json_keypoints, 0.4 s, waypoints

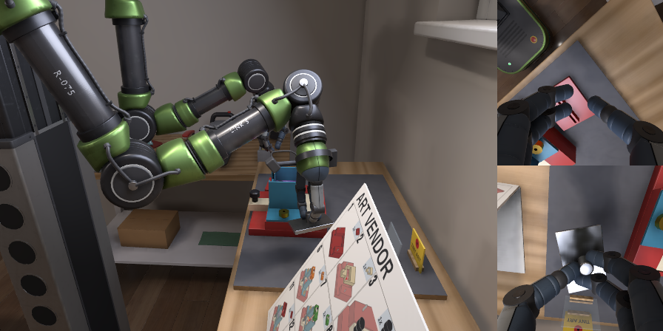R 514 -95 136, 2 0 -100, -23 97 0, 0, tips 0 -7 143, 12 15 147, -12 0 143. L 415 339 124, 0 -1 -100, 70 71 0, 16, tips 0 17 145, 12 -16 147, -12 -16 147. Base. Camera 481 -717 506, -13 91 -39, 99 12 -5
{"right": {"points": [511.9, -95.2, 256.1, 516.6, -104.5, 136.1, 511.9, -85.0, 136.1], "thumb": [0.0, -7.4, 143.1], "index": [11.5, 14.7, 146.8], "middle": [-11.5, -0.3, 143.3]}, "left": {"points": [414.8, 339.7, 243.9, 427.4, 351.7, 123.8, 402.1, 326.3, 124.0], "thumb": [0.0, 17.0, 145.3], "index": [11.5, -15.9, 146.6], "middle": [-11.5, -15.9, 146.8]}, "base": [0.0, 0.0, 0.000]}

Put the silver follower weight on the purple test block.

{"right": {"points": [486.4, 15.7, 296.7, 494.0, 9.1, 176.7, 478.0, 21.1, 176.8], "thumb": [0.0, 11.8, 132.1], "index": [11.5, -10.4, 134.4], "middle": [-11.5, -10.8, 137.4]}, "left": {"points": [414.9, 340.3, 243.7, 427.3, 352.2, 123.6, 402.4, 327.0, 123.8], "thumb": [0.0, 17.4, 145.6], "index": [11.5, -15.6, 146.9], "middle": [-11.5, -15.6, 146.8]}, "base": [-0.1, -0.2, 0.000]}
